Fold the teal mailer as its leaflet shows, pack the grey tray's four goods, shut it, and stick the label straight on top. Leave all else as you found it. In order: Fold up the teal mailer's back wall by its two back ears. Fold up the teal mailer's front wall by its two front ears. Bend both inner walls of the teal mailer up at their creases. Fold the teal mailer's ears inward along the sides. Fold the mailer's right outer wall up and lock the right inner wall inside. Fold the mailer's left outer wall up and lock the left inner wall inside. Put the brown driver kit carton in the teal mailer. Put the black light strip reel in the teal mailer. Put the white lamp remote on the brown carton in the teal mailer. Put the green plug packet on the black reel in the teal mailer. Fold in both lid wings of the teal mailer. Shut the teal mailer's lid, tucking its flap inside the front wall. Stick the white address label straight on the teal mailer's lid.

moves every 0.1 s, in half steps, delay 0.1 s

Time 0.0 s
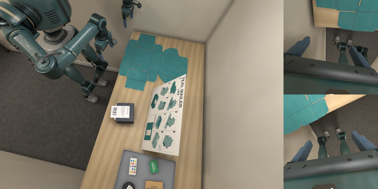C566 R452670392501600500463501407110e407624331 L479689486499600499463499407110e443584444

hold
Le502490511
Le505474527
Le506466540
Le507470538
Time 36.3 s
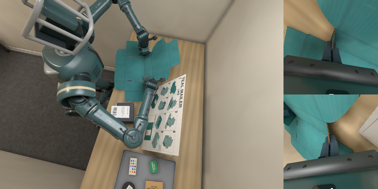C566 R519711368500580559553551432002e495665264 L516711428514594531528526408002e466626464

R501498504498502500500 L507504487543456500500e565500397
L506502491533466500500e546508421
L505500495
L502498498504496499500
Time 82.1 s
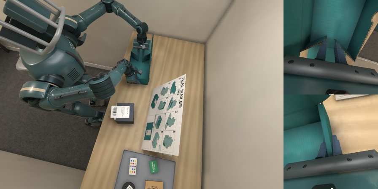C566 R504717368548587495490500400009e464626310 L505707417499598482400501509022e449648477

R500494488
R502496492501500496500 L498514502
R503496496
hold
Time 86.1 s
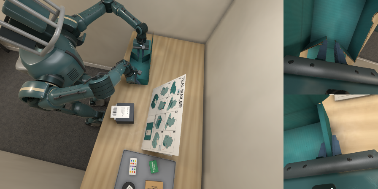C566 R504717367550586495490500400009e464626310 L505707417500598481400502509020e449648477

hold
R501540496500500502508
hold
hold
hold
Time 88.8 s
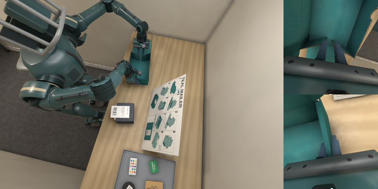C566 R504717365549587495490500400009e465627307 L504704418498598482400500510021e449647477

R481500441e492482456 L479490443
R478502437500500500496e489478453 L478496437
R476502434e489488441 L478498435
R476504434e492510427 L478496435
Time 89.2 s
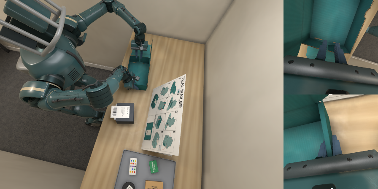C566 R500717354550586496490501400011e463623298 L500700407498598482400500509021e452645473

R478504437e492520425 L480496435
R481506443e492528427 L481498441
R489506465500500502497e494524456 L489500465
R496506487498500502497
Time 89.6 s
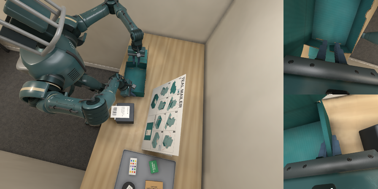C566 R495717340550586496491501400009e461626281 L496700393498598483400500509021e458643466

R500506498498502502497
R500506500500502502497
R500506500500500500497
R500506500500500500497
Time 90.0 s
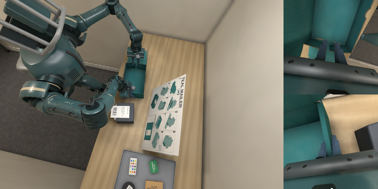C566 R495717339550586495490500400009e461627280 L496700392498598482400500509021e458644466

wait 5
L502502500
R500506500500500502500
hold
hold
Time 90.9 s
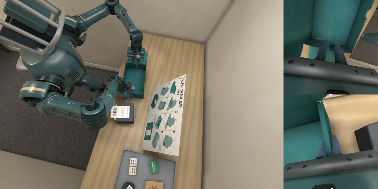C566 R495717339551586495491500400009e460627280 L496700392498598482400500509021e458644466

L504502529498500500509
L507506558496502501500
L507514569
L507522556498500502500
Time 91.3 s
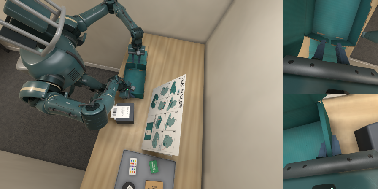C566 R495717339551586495491500400009e460627280 L497701400498598480401500510030e455645471

L506540532498500500500
L502554509
L498544487500500500500
L497520473
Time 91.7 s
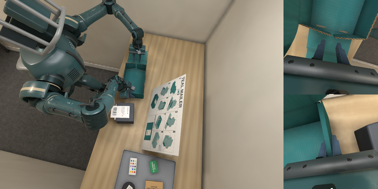C566 R495717339551586495490500400009e460627280 L497709406498598479401500510030e451649475

L498506467
L498504469
L500502488
L500498510
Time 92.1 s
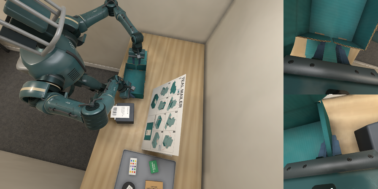C566 R495717339551586495491500400009e460627280 L497711400498598479401500510030e454650472

R500506502500500502497 L503490527
R500506502500500502497 L503482535500498502494e480488520
L506472552497488505500e470484529
L507464569496478511500
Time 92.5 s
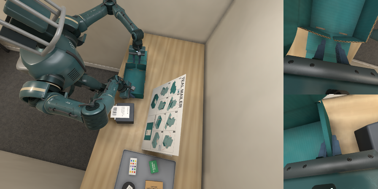C566 R495717339551586495490500400009e460627280 L497708406497598479400499509025e452649474

L507464577492464519500
L506468575489452522500
L503476568489448526500
L503484558489448526500
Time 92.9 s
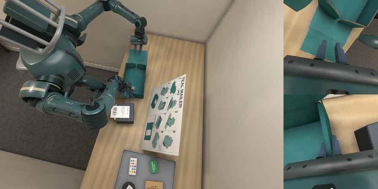C566 R495717339551586495490500400009e461627280 L499701422491595471403485480024e444648481

L503494547489448526500
L502500541489448526500
L501506535486448528500
L502512531486448528500
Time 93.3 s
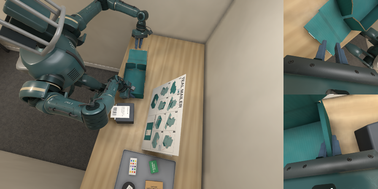C566 R495717339551586495490500400009e461627280 L499699432487590458422464448024e439649485

Re501502504 L502518529486450528500e482504511
L504522529487450526500
L506526530487448526500
L506532532486450528500
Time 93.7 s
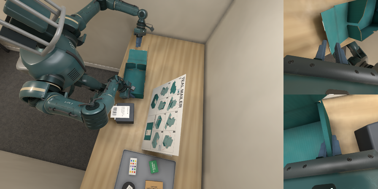C566 R495717339551586495490500400009e461626281 L500703438488582444456445429024e435651487

L508538530486454528500
L509544526489460524500
L505552507495476513500
L500554490499490504500
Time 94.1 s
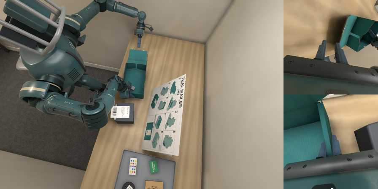C566 R495717339551586495490500400009e460626281 L501712444493574434491433426024e432655488

L499536485
L499512494
hold
hold
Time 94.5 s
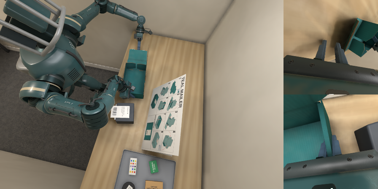C566 R495717339551586495490500400009e461626281 L501718442494574434493433426024e433657488

L499504473
L496506446500500500484
L496496440498500500500e507494497
L496480450494500501524e507492497
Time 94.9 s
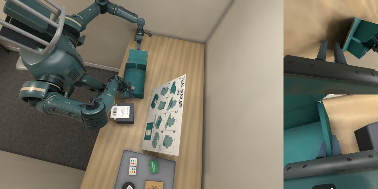C566 R495717339551586495490500400009e460626281 L501718434494574433493433426016e433657488

L496462456492500500500e502488500
L496452456489500502540e500492500
L497452453487500502540e500496500
L495458442485502501540e509496496
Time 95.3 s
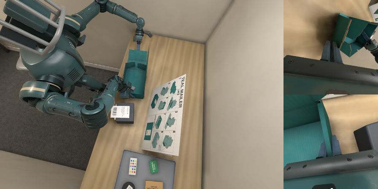C566 R495717339551586495490500400009e460626281 L500710426493570429494429430006e434655488

L494470438487502502540
L494480436487500502540
L493488431490500500540
L493494431494500499540
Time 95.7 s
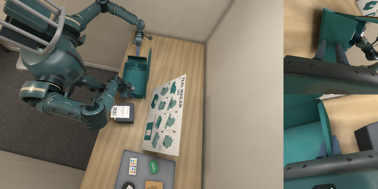C566 R495717339551586496490501400009e460627280 L498704411492563423494422437037e436655486

L495498434500500500537
L494500436507500497500
R499506506502500502500 L492504437516500491500e525482485
L490516439525498485495e526474481
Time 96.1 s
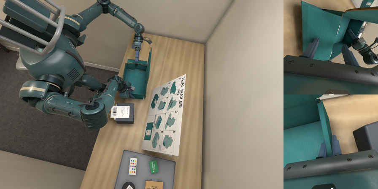C566 R495717338551586494490499401009e461626280 L498702401495567426492425434069e439655484

L492526447532498482500e529472479
L493524454530498482481e529472477
L498520467529494479500
L504512489531490476500
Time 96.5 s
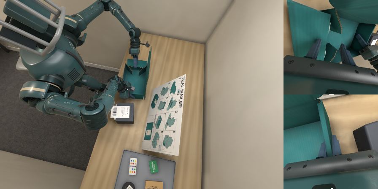C566 R495717338550586494490499401009e460626280 L496705393507584446486447416052e445647480

L505510493533490476500
L507510495535492476500
L509508498535492476500
L510508500536490474500
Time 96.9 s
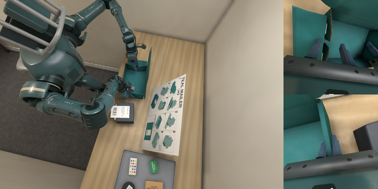C566 R495717338550586494489500401009e460626281 L497707392525592471484474405051e450640475

L512518502530488471500
R501506504 L513528505525488468494
L513542507515492474500e526510471
L513550509507496485487
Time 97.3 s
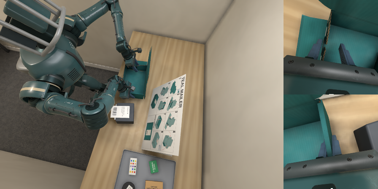C566 R495717339550586494489500401009e460627281 L499711392546589493489498401046e457637466

L508536512
L504516511500500498472
L504504511
L502502509
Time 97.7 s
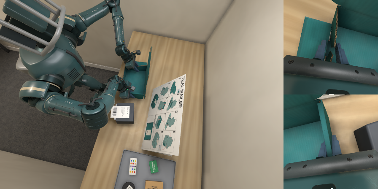C566 R495717339550586495489500401009e461626281 L500717395550586496491501400023e459640464

R501506504500498502497 L500504508
R502506502500498502500 L502504513
R500506500
hold
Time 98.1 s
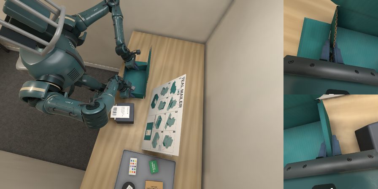C566 R495717339550586495490500400009e461626281 L500716395550586494489500401009e458640466

hold
L502518509
L502530509
L502540511
L502546511
